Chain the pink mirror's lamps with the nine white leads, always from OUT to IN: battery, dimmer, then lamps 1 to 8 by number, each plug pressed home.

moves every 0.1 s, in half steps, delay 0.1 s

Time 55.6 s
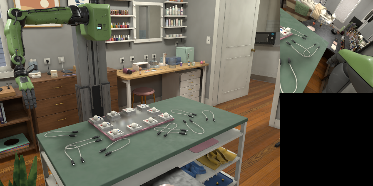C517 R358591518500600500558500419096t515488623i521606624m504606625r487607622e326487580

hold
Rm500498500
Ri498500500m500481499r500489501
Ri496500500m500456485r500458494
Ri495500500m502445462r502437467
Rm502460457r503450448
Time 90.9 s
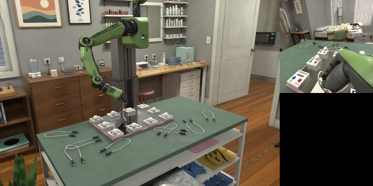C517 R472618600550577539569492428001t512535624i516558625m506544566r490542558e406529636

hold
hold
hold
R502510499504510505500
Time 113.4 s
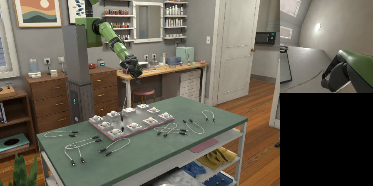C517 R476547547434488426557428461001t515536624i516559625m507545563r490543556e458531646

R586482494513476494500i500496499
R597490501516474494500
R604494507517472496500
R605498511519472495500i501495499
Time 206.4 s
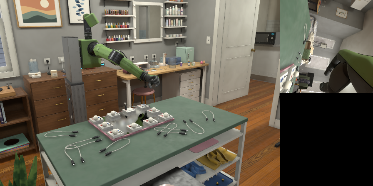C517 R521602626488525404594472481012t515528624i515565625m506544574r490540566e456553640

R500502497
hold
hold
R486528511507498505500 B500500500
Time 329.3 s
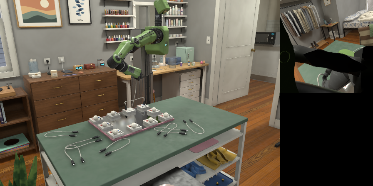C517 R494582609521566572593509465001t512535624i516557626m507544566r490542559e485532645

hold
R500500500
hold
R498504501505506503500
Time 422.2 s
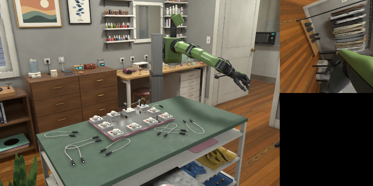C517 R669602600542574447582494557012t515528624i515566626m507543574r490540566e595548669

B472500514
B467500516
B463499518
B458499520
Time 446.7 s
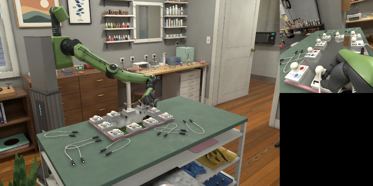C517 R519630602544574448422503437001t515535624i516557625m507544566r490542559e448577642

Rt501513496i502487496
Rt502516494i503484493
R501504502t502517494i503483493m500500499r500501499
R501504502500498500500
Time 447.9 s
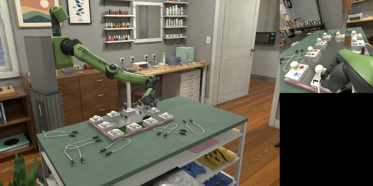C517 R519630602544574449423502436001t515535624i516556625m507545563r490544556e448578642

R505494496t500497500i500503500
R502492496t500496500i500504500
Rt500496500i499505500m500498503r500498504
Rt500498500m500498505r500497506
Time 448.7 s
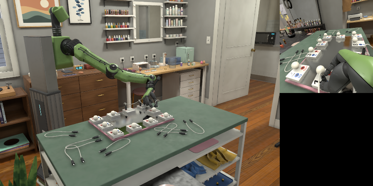C517 R520630601544574449423502436008t515530624i516564626m506543571r490540564e448577642

R504496502t500504500i500495500
Rt500503500i500496500
Rt500504500i500499500
Rt501504499i501495498
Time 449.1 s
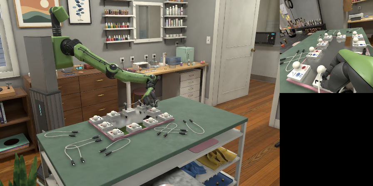C517 R520629601545574450424502435002t515535624i516559626m506544574r490540566e448577641

Rt501511496i502487495m500500497r500501498
Rt502517493i504480492r500500497
Rt502519493m500500497r500500497
Ri503481492m500500497r500500497
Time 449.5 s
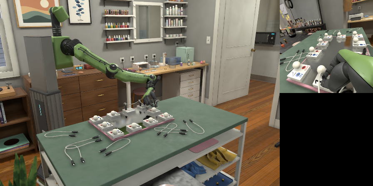C517 R520629601545574450424502435000t515536624i516558625m506544572r490541564e448577641

Ri501481492m500500497r500500497
Rm500500497r500500497
Rt503518493m500500497r500500497
hold
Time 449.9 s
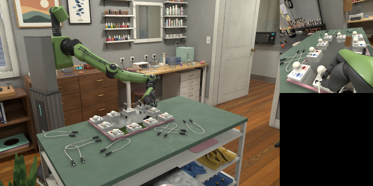C517 R520629601545574450424503436000t515537624i516557625m506544569r490540560e448577641

Rm500500497r500501498
hold
R500504500500498500500m500500497r500501498
R500506500
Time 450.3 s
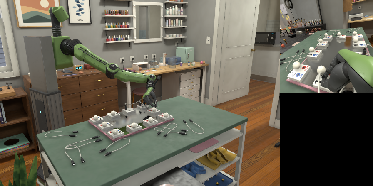C517 R520629601545574450424502435000t515537624i516557625m506544565r490541557e448577641

hold
R501506502m500501499r500502499
R501506502
hold
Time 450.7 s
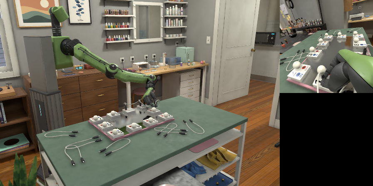C517 R520629601545574450424502435000t516537624i516557625m506545563r490543556e448577641

hold
R498508501t502521491i504479491
R497510503
Ri504478491
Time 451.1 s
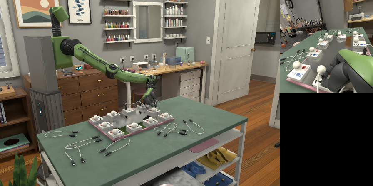C517 R520629601545573450424502435000t516537624i516557625m507545563r490544555e448577641

hold
hold
R500510503t501523490i504475488
Rt501524490
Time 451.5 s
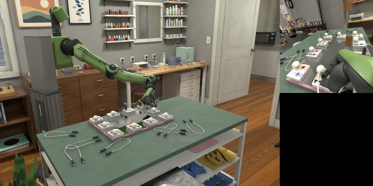C517 R520630602545573450424502435000t517537624i517558625m506545563r490544555e448577641

R498512501
R498514501
hold
hold
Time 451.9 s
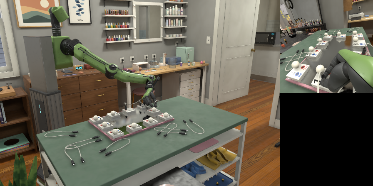C517 R520630602546573449424502435000t517537624i517557625m506545563r490544555e447578641

hold
R501514502
R501516502501498502500
R501518502
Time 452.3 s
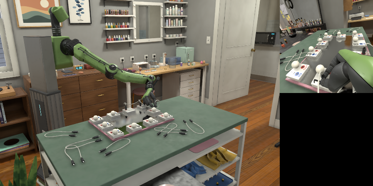C517 R520630602546573450424503435000t517537624i517557625m506545563r490544555e447578641

R501518502
R500516500
hold
hold
R503508500
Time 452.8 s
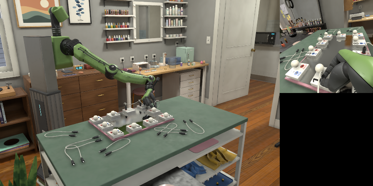C517 R519631602546573450424503435000t517537624i517557625m506545563r490544555e447578642

R504504499t500519493i503481492
R504502499t500506498i501493498
Rt500499500i499501500
Rt500498500i497502500
Rt500497500i499502499
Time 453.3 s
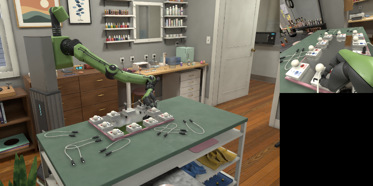C517 R520631602545574450424502435001t517536624i518559626m506545563r490544555e447578642

Rt500496500i499503499
Rt499494500i498506499m500499505r500498504
Ri498505500m500500506r500499505
R498498501t498497500m500500506r500499505
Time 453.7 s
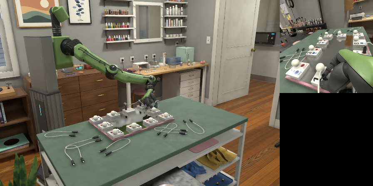C517 R520632602545574450425502434007t517531624i517563625m506545564r490543556e447578642

R497488505498502501500m500500503r500499506
R492476509495504504500m500500502
R484460518491506505500m500500502r500499504
R479452522489504506500m500500502r500499502
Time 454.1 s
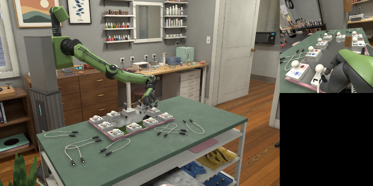C517 R519629603544574449424501435012t515529624i516566625m507545570r490541564e447578641

R494454508489492512500m500500502
R511462488491478518500
R523474478493468519500m500500502
R529484479491464518500
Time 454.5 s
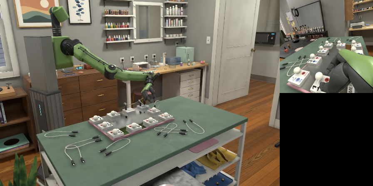C517 R518620604541573446428490431012t515528624i516566625m507544572r490540566e446577637

R532490479492464515500m500499501
R534492482490464513500
R536492483492464512500
R537492485490462510500
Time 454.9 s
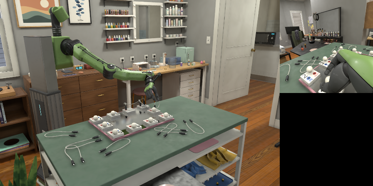C517 R525618600545575453449478417011t515528624i516566625m507544574r490540566e445575631

R537490485490462510500
R535494489488462510500
R538490492489462509500
R539492494489464509500
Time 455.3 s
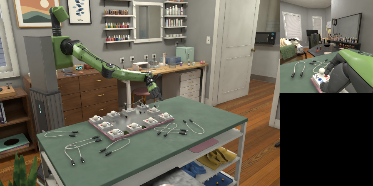C517 R532616597551576460475469408011t515528624i516566625m507544574r490540566e443573626

R539490494489464509500
R536490496486464509500
R536490499486462509500
R535490502486462509500
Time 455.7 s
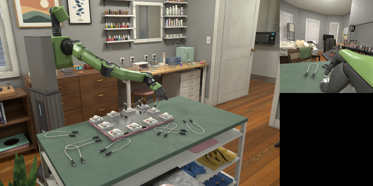C517 R540614596555577468501461408011t515528624i516566625m507544574r490540566e442570623

R534490503488464507500
R532490504488464507500
R529492507486464509500
R526490510485462507500
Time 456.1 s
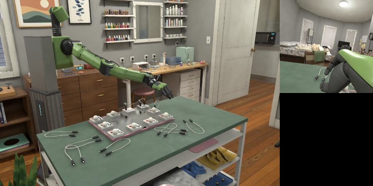C517 R547613597558578476527453416011t515528624i516566625m507544574r490540566e442567619

R525490511485462507500
R523492512488464507500
R523490515488464507500
R520490517486464509500
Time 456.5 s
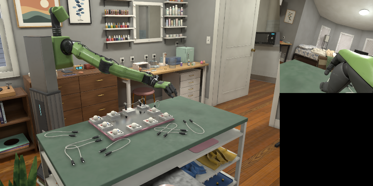C517 R553611599558579483551448431011t515528624i516566625m507544574r490540566e442563617

R517490517485464507500
R512490518487464506500
R510490518488462507500
R508488519485462507500
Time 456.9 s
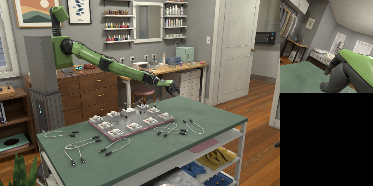C517 R556609603557581490569446452011t515528624i516566625m507544574r490540566e442559615

R505490522485464507500
R504490523488464507500
R501490523488462507500
R498490523487462506500
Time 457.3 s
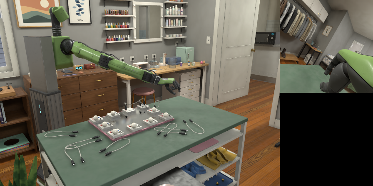C517 R558607608555584497581446477011t515528624i516566625m507544574r490540566e442555614

R494490524487462506500
R492492522489466506500
R493494514493478504500
hold
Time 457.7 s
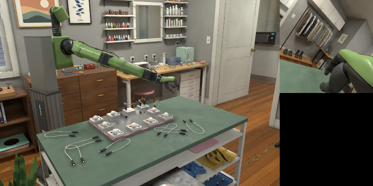C517 R556606612551586503586449504011t515528624i516566625m507544574r490540566e443552614

hold
hold
R493496511494486502500
R488492520491470505500
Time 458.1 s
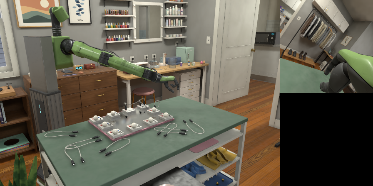C517 R556605613550586504586450508011t515528624i516566625m507544574r490540566e443552614

R482490522487462506500
R478490521488462505500
R474490522488462505500
R471492521488462505500
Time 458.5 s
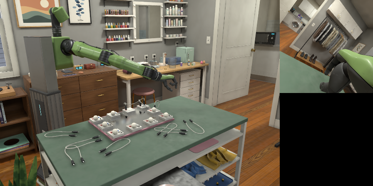C517 R553604617546589508583454532011t515528624i516566625m507544574r490540566e444549614

R468494521488462505500
R466496518490462503500
R464496517490462503500
R462498513490462503500
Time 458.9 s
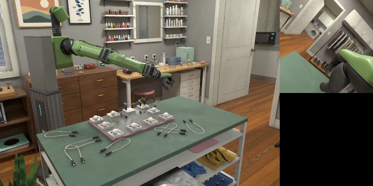C517 R547603622541590512572460557011t515528624i516566625m507544574r490540566e445546614

R459498513491462502500
R456498513491460502500
R455498511493460501500
R454498510492460499500
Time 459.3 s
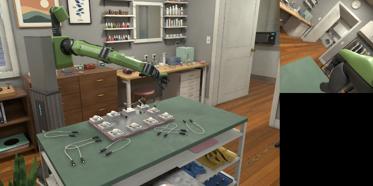C517 R538603624536592516554465577011t515528624i516566625m507544574r490540566e445545615

R454500507493460498500
R454498507495460497500
R454500507496462495500
R454500504496462493500
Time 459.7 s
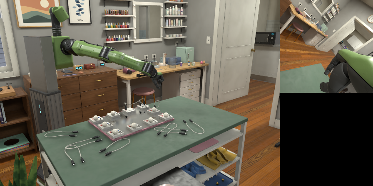C517 R529602626532592521529469590011t515528624i516566625m507544574r490540566e445545615

R456500503498462491500
R459498503498462488500
R460500505500462487500
R461500503500462484500
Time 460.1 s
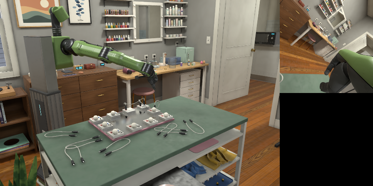C517 R521602627532591528502470595011t515528624i516566625m507544574r490540566e445545614

R464500504502464483500
R467500504503466482500
R470500504506466479500
R473500505506468476500
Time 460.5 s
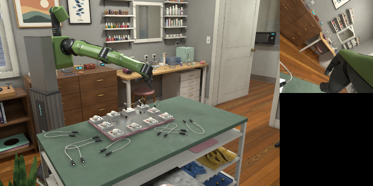C517 R513602628534586537474471592011t515528624i516566625m507544574r490540566e444546614

R477500506506470476500
R477502506506470476500
R479502507508472472500
R482502507510474471500
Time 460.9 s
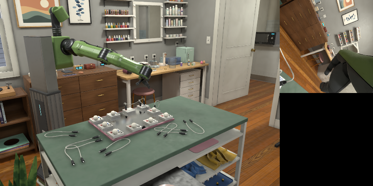C517 R509602630539578549450474582011t515528624i516566625m507544574r490540566e443547613

R484502508510474471500
R484502508510474471500
R484504508511476470500
R484504508511478470500
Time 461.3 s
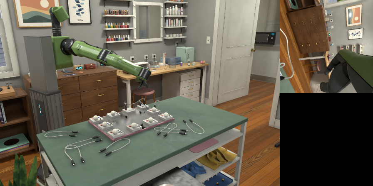C517 R505602632544565561431482570011t515528624i516566625m507544574r490540566e442549612

R485504507513480469500
R486504509513480469500
R485504510513482469500
R484504508514482467500
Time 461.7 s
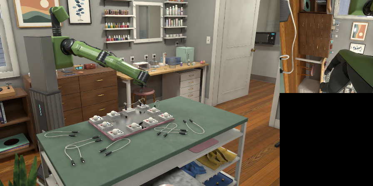C517 R503603634548549573418493558011t515528624i516566625m507544574r490540566e441551611

R484504508514482467500
R486502509514484470500
R489500506510490481500
hold
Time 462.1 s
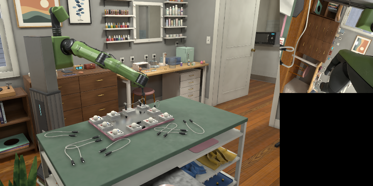C517 R499603636547531583412508547011t515528624i516566625m507544574r490540566e440554610

hold
hold
R500496500
R500488500e500488500
